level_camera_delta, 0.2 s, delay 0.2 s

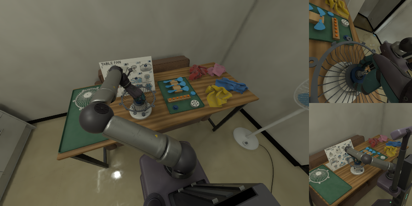R -112 570 476, 1 100 0, 91 0 -41, 47, tips 14 16 124, 25 77 126, 7 79 125, -10 43 56, -22 42 51. Base. Camera 706, 0 79 62, 100 0 0

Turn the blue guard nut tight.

R501503500500508500485t510537489i496481496m499480494r500500500l501499501 B500500500
